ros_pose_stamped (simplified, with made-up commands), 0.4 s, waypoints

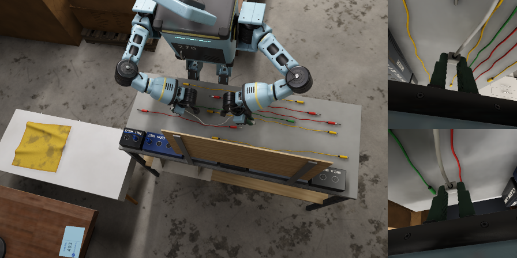R 365 -83 82, -2 -53 -85, 100 -3 -1, 17. L 364 328 90, 1 52 -86, -100 3 1, 17. Base. Camera 927 327 1441, -32 -19 -93, -24 96 -11
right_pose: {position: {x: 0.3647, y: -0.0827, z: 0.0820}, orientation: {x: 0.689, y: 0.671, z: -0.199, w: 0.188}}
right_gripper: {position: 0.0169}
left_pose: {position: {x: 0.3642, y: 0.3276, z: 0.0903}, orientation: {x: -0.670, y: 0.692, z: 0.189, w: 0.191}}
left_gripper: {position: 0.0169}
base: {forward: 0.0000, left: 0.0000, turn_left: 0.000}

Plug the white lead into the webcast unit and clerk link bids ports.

right_pose: {position: {x: 0.4138, y: -0.1486, z: 0.1281}, orientation: {x: 0.711, y: 0.698, z: -0.069, w: 0.058}}
right_gripper: {position: 0.0000}
left_pose: {position: {x: 0.4065, y: 0.1929, z: 0.1291}, orientation: {x: -0.696, y: 0.713, z: 0.057, w: 0.060}}
left_gripper: {position: 0.0000}
base: {forward: 0.0000, left: 0.0001, turn_left: 0.000}
